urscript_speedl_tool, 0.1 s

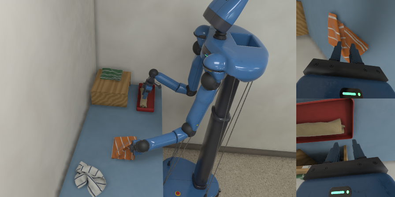R 75 1262 1765, -26 97 0, 6 2 -100, 42. L 9 1336 1248, -27 75 60, 17 65 -74, 28. Base. Camera 2245, 5 59 81, 100 -9 0

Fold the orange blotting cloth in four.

speedl(in_tool([0.000, 0.000, 0.000, 0.00, 0.00, 0.00]), a=5) # right
rq_move(142) # right
speedl(in_tool([-0.039, 0.036, -0.010, 0.25, -0.20, -0.52]), a=5) # left
rq_move(179) # left
set_base([0.000, 0.000, 0.00])
